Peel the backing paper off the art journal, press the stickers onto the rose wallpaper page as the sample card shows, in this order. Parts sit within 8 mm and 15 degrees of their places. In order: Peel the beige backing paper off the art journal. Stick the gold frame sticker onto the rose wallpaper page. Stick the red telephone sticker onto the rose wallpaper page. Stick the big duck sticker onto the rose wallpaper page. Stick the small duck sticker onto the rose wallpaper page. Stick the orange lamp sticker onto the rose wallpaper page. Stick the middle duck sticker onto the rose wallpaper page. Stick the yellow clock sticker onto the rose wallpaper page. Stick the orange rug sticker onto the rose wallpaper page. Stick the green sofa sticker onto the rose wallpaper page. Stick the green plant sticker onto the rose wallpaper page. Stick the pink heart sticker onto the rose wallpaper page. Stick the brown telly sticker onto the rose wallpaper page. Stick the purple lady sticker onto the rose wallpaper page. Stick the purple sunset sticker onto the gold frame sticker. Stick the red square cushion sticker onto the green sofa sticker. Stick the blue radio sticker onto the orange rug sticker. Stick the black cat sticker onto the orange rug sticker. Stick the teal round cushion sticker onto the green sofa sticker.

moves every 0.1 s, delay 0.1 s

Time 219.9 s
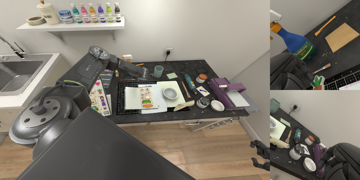C555 R623616251507595529524470592022t514515590i514563592m506537562r492534555l482533550e584582149 L507651382500600500535500406014t513479590i514443592m505462553r492465547l482465543e456565338 E531554

B499457491
B499464493
B500473494
B500481496
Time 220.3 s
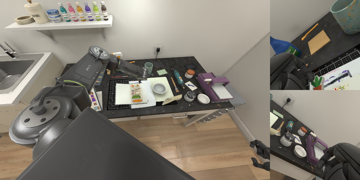C555 R622617251507595529524470592022t514515590i514563592m506537562r492534555l482533550e584583148 L507651383500600500535500406014t513479590i514443592m505462552r492465547l482465542e456565338 E531554

B500491498
hold
hold
L499504500
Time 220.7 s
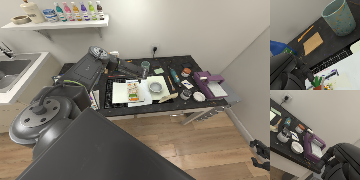C555 R622616251507595529524470592022t514515590i514563592m506537562r492534555l482533550e584583149 L507651382500600500535500406014t513479590i514443592m505462552r492465547l482465542e455565338 E531554

L502509498t501496498r500499500
L504518497500499500500
L504527497
L503532497
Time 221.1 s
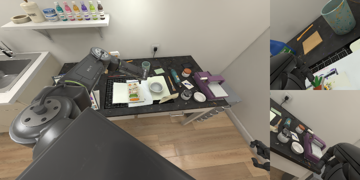C555 R623616250508595529524470592022t514515590i514563592m506537562r492534555l482533550e584582149 L508653382500600500535500406014t514479590i514443592m505462552r492464547l482465542e457567338 E531554

L502534497500499500500
L502532497
L503529497501499499500
L502524497e515516494
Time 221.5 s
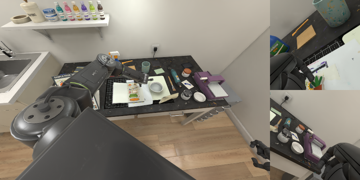C555 R623616250508596529524470592022t514515590i514563592m506537562r492534555l482533550e584582148 L509665381500600499536500407014t514479590i514443592m505462552r492464547l482465542e463575335 E531554

L501520498
L500514498
L500510499500500500500t500497499i501506498
Lt500499500i500502500
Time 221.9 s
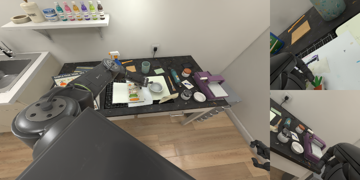C555 R623616250508596529524470592022t514515590i514563592m506537562r492534555l482533550e584582149 L510671381500600500537500407014t514479590i514443592m505462552r492464547l482465542e466578334 E531554

L499503500t500501500i500499500
Lt500501500
Lt500502500i500498500
Lt500503500i500498500
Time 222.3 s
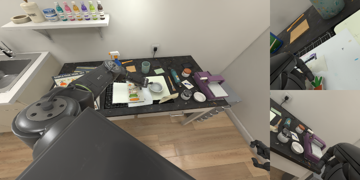C555 R623616251508595529524470592022t514515590i514563592m506537562r492534555l482533550e584582149 L510672381500600500537500407016t514480591i514442592m505462552r492464547l482465542e467579333 E531554

Lt499504499i499496500
L499500499i499496500
Lt499501500i499496501
Lt500499500i499496500
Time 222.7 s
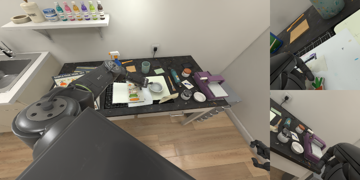C555 R623616251508595529524470592022t514515590i514563592m506537562r492534555l482533550e584582149 L510673381500600500537500407021t513484590i514439591m505462552r492464547l482465542e467579333 E531554

hold
Li499498501
L499499500
L499496500
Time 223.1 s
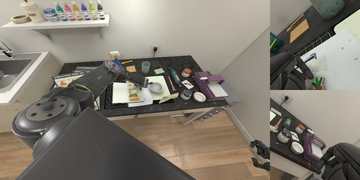C555 R623616251508595529524470592022t514515590i514563592m506537562r492534555l482533550e584582149 L510672381500600500537500407021t513483590i513437591m505462552r492464547l482465542e467579333 E531554

L499493500t500498500i500502500m500501510r500502509l501502508
L499492500t501492501i501508500
L499493500t501494501i501506500
Lt501498500i501503499m500500502r500500501l500500501
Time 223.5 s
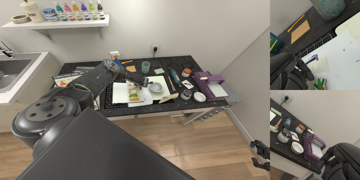C555 R623616250508595529524470592022t514515590i514563592m506537562r492534555l482533550e584582148 L510671381500600500537500407012t514478591i514442592m505463562r492466555l483467550e466578334 E531554

Lt500503500i500502500m500500501r500500501l500501500
Lt500501500i500505500
L499500499t500498500
L499503499t500496500
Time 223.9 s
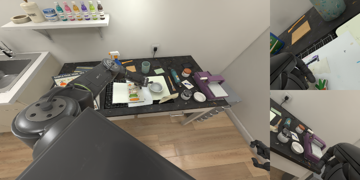C555 R623616250508595529524470592022t514515590i514563592m506537562r492534555l482533550e584582148 L510670381500600500537500407011t514478591i515446592m505464562r492466556l482468550e465578334 E531554

L499505499t500496500l500499500
L499507500
L499508500t500499499i501504499m500500499r500500499
Lt500497498i501506498m500500497r500500497l500500498
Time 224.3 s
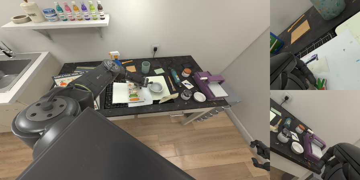C555 R623616251508595529524470592022t514515590i514563592m506537562r492534555l482533550e584582149 L510672381500600500537500407006t514475590i515448591m505464562r492466556l482467550e466579334 E531554

L500506499t501495498i501507498
Lm500500497l501500498
Lt501496499m500500497r500500498l501500498
Lt501499501i500499501r500500498
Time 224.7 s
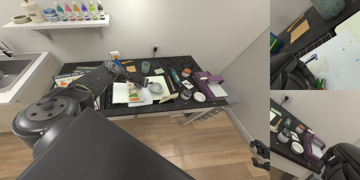C555 R623616251507595529524470592022t514515590i514563592m506537562r492534555l482533550e585582149 L510672382500600500537500407000t515470588i516454588m505464558r492466553l483467547e467580334 E531554

Lt500500501i499497502m500500497r500500498l500500498
L499503498t500502502i499496503r500500498l500500498
L499498498i499496503l500499499
L499491498t500503502i499496503m500500501r499499500l500499500
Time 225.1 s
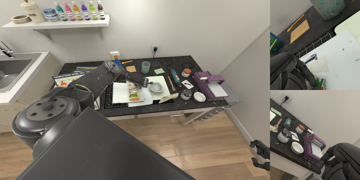C555 R623616251507595529524470592022t514515590i514563592m506537562r492534555l482533550e585582149 L510672381500600500537500407000t515469588i516453589m506464556r492466550l482467545e466579334 E531554

L499478499i499496502m500500502l500500501
L500465499t500502501m500500503r500500501e488475510
L501458499500505500500t500503501i500497500m500500503r500500502l500500501
L503458497500510500500t499507501i499493500l500501503
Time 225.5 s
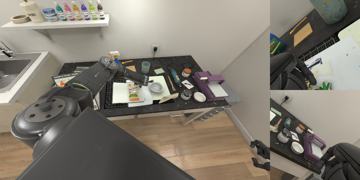C555 R623616250508595529524470592022t514515590i514563592m506537562r492534555l482533550e584582148 L510663381500600500536500407004t515473590i515449591m506464558r492466552l482467546e463573336 E531554

L505465497500516500500t499509501i499491501m500500502r500499503l500501503
L506472496500520500500m500500503r500500502l500501503
L507478496500523500500r500500502
L507481495499525500500
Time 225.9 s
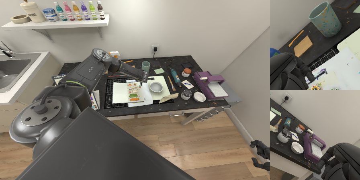C555 R623616251507595529524470592022t514515590i514563592m506537562r492534555l482533550e584582149 L512654380500600500520500402016t514481591i514440592m506464561r492465554l482468549e458567338 E531554

L507483495500525500500r500501501e485484502
L507485495500525500500e488483502
L508486495500525500500e488485501
L508487494500525500500e489487501
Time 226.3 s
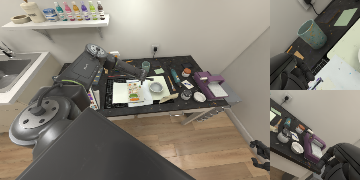C555 R623616251508595529524470592022t514515590i514563592m506537562r492534555l482533550e584582149 L515649378500600500492500400017t514481591i514440592m506464562r492466555l482468550e453562339 E531554

L508488494499525500500
L507489494500525499500
L507491493500525499500
L507492493500526499500e488498499
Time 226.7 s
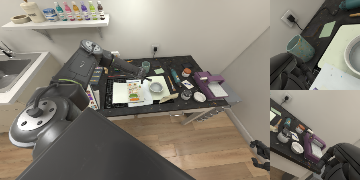C555 R623616251508595529524470592022t514515590i514563592m506537562r492534555l482533550e584582148 L518645376500600500462500407017t514481591i514440592m505464562r492466555l482468550e449558339 E531554

L507493493500525500500e491498499
L507494493500525500500e492497499
L507495492500525499500e496498500
L506497492500525499500e497497500
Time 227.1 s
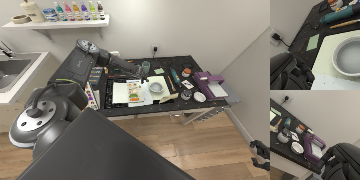C555 R623616251508595529524470592022t514515590i514563592m506537562r492534555l482533550e584582149 L521644374500600500438500421017t514481591i514440592m506464562r492466555l482468550e446557338 E531554

L506498492499525499500e498498500
L506498492500525500500e500496500
L506499492500525500500e504496501
L506499492500524500500e506494501
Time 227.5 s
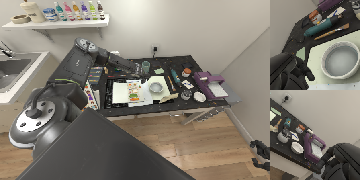C555 R623616251508595529524470592022t514515590i514563592m506537562r492534555l482533550e585583148 L522643372500600500421500439017t514481591i514440592m506464562r492466555l482468550e445556338 E531554

L505500493500521499500e506496501
L504499494500517499500e505499501
L503499495500513499500e501503500
L502499497501509500500e501504500
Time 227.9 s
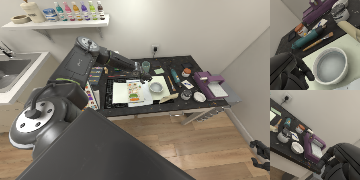C555 R623616250508595529524470592022t514515590i514563592m506537562r492534555l482533550e584582148 L524643370500600500409500459017t514481591i514440592m506464562r492466555l482468550e447555339 E531554

hold
L500500498500503500500
hold
hold
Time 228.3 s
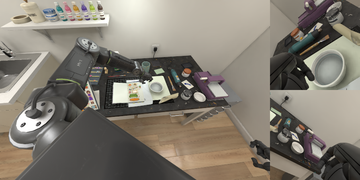C555 R623616251508595529524470592022t514515590i514563592m506537562r492534555l482533550e584582148 L525644370500600500407500464017t514481591i514440592m505464562r492466555l482468550e447556339 E531554

hold
hold
hold
B501504503
B502513508
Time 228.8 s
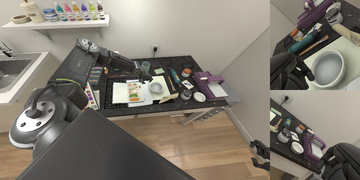C555 R623616250508595529524470592022t514515590i514563592m506537562r492534555l482533550e584582148 L525644369500600500407500464017t514481591i514440592m506464562r492466555l482468550e447556339 E531554

B503524513
B504534518
B504543523
B505551528
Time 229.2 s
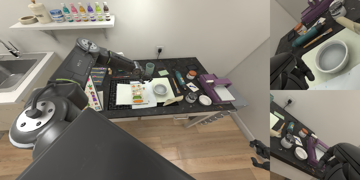C555 R622617251507595529524470592022t514515590i514563592m506537562r492534555l482533550e582583152 L524644370500600500407500464017t514481591i514440592m506464562r492466555l482468550e442556340 E531554

B506557531
B506562534
B506565536
B507567537
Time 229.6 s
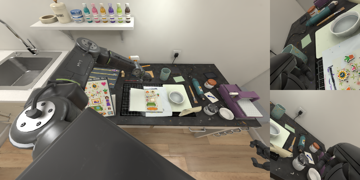C555 R623617251507595529524470592022t514515590i514563592m506537562r492534555l482533550e584583149 L524644370500600500407500464017t514481591i514440592m505464562r492466555l482468550e446556339 E531554

B507568538
B506568537
B506565535
B506560533
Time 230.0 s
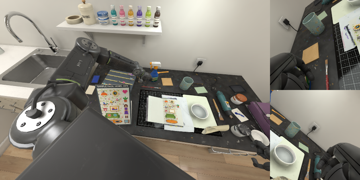C555 R623616250508596529524470592022t514515590i514563592m506537562r492534555l482533550e584582148 L525644369500600499407500464017t514481591i514440592m505464562r492466555l482468550e447556338 E531554

B505555531
B505548527
B505540522
B504531517
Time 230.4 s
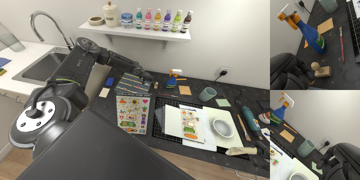C555 R623616250508596528524470592022t514515590i514563592m506537562r492534555l482533550e584582150 L525644369501600499407500464017t514481591i514440592m506464562r492466555l482468550e445556339 E531554

B502522512
B501512506
hold
L502498497
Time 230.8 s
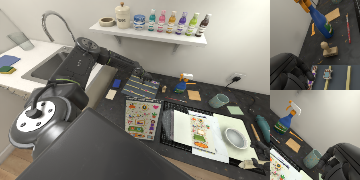C555 R623616250508596528524470592022t514515590i514563592m506537562r492534555l482533550e585582148 L525644369500600499407500464017t514481591i514440592m506464562r492466555l482468550e448556338 E531554

hold
hold
hold
hold
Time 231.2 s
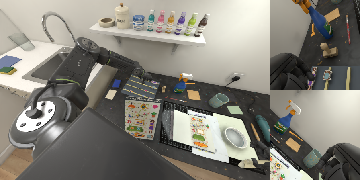C555 R623617251507595529524470592022t514515590i514563592m506537562r492534555l482533550e584582149 L525643370500600500407500464017t514481591i514440592m506464562r492466555l482468550e446556339 E531554

hold
hold
L500505499
L500512499e502512499
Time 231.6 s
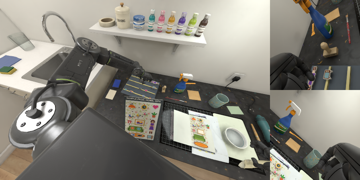C555 R623616251508595529524470592022t514515590i514563592m506537562r492534555l482533550e584582149 L525644369500600500407500464017t514481591i514440592m506464562r492466555l482468550e447556339 E531554

L500525499e505523498
L501535500
L501544500
L501547500
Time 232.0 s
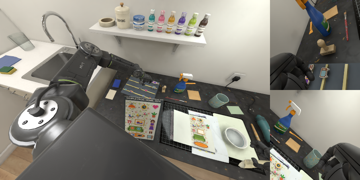C555 R623616251508595529524470592022t514515590i514563592m506537562r492534555l482533550e585582148 L525651369500600499407500464017t514481591i514440592m506464562r492466555l482468550e450564338 E531554

L501544500501499500500
L500540500
L500533500
L499528499
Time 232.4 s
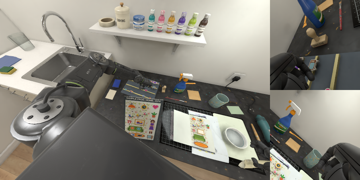C555 R623616250508596529524470592022t514515590i514563592m506537562r492534555l482533550e584582148 L526664370500600500407500464017t514481591i514440592m506464562r492466555l482468550e453572336 E531554

L499520500
L499514500
L499508500
hold
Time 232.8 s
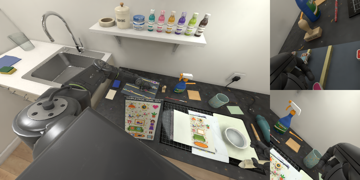C555 R623616250508596529524470592022t514515590i514563592m506537562r492534555l482533550e584582148 L526672370500600500407500463017t514481591i514440592m506464562r492466555l482468550e456580334 E531554

hold
Lt500497500i500503500
Lt501494500i501505500
Li501505500
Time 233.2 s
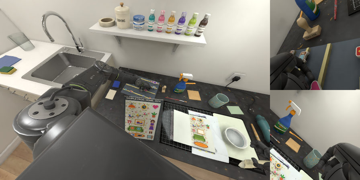C555 R623616251508595529524470592022t514515590i514563592m506537562r492534555l482533550e584582149 L526673370500600500407500463013t514479591i514442592m505464562r492466555l482468550e456580333 E531554

Li500505500
Lt499503500i500505500
Lt500503499i500501499
Lt500499498i501503498
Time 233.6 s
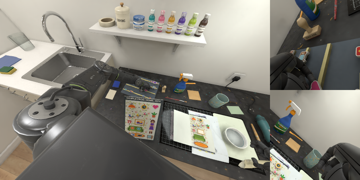C555 R623616251508595529524470592022t514515590i514563592m506537562r492534555l482533550e584582149 L526673370500600500407500463011t514479591i515446592m506464562r492466555l482468550e456580333 E531554

Lt500495498i501505497m500500498r500500498l501499498
Lt500494498i501506497m500500497
Lr500500497
Lt501494498i501507498m500500497l500500498
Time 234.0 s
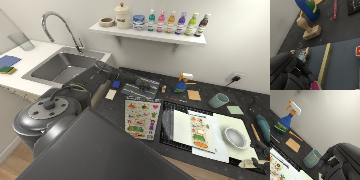C555 R623616251508595529524470592022t514515590i514563592m506537562r492534555l482533550e584582149 L526673370500600500407500463009t514477590i515448591m506464559r492466553l482467548e456580334 E531554

Lm500500497r500500498
Lr500500498l500500498
Lt500494498m500500497r500500498l500500498
hold
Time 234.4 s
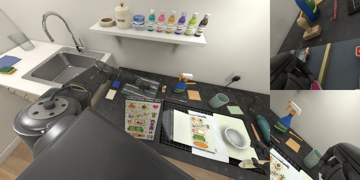C555 R623616251508596529524470592022t514515590i514563592m506537562r492534555l482533550e584582149 L526673370500600500407500463008t515476590i515448592m506464557r492466551l482467546e456580333 E531554

Lm500500498r500500498l500499498
hold
L500494499m500499498r500499498l500499498
L500488499
L500476500e498476509
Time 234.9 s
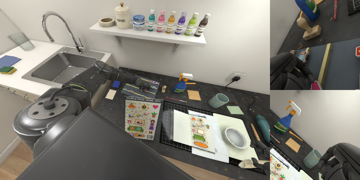C555 R623616251508595529524470592022t514515590i514563592m506537562r492534555l482533550e584582149 L526672370500600500407500463008t515476591i515447592m506463554r492466548l482466543e455579334 E531554

L502466501
L512458506500496500500r500499499l500499500e500470509
L524455512499492500500
L537460517500486500500
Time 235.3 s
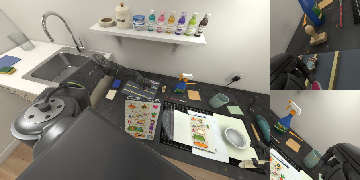C555 R623616251508595529524470592022t514515590i514563592m506537562r492534555l482533550e584582148 L528662371500600500408500462009t515476591i515447592m506463553r492465548l482465543e456570337 E531554

L546468518500482500500
L548477507500479500500
L544484492500477500500
L534491473501477500500
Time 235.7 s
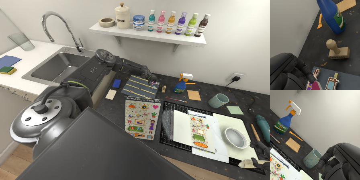C555 R623617250508596529524470592022t514515590i514563592m506537562r492534555l482533550e584582148 L542652375499600499417499445009t515476591i515447592m506463553r492465547l482465543e466568337 E531554

L524496459501478500500
L514498455501480499500
L509500458501484498500
L505501467501489499500
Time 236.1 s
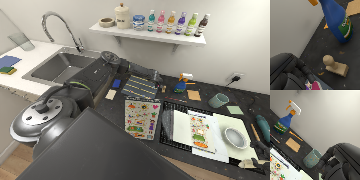C555 R623617250508595529524470592022t514515590i514563592m506537562r492534555l482533550e584582148 L549651365499600499430499429009t515476591i515447592m506463553r492465547l482465543e468570336 E531554

L502501476501493499500e502505498
L500500485500496500500e502502499
L499500492e502500500
Le502499500
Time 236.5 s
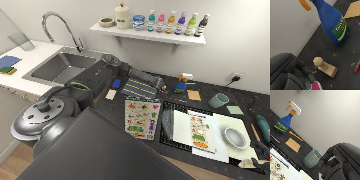C555 R623617251507595529524470592022t514515590i514563592m506537562r492534555l482533550e584583149 L550652356500600500438500422009t515476591i515447592m506463553r492465547l482465543e468573335 E531554

hold
hold
hold
hold
hold
